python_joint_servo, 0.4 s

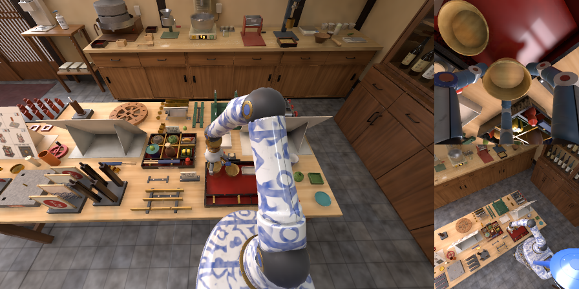R joints -5 46 19 105 -26 33 -64, 493 149 71, 0 -1 -100, -24 97 -1, 67, tips 0 -41 146, 36 21 146, -36 21 146. Torso joints 586. Base. Camera 17 149 825, 63 -2 -77, -3 -100 0
arm.servo_j([-0.083, 0.802, 0.325, 1.832, -0.450, 0.581, -1.117])
arm.gripper.move(0.067)
arm.move_thumb(0.000, -0.041, 0.146)
arm.move_index(0.036, 0.021, 0.146)
arm.move_middle(-0.036, 0.021, 0.146)
torso.move(0.586)
base.move(0.000, 0.000, 0.000)

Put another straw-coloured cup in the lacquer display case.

arm.servo_j([-0.108, 0.855, 0.300, 1.818, -0.468, 0.551, -1.097])
arm.gripper.move(0.052)
arm.move_thumb(0.000, -0.033, 0.145)
arm.move_index(0.026, 0.015, 0.144)
arm.move_middle(-0.025, 0.015, 0.144)
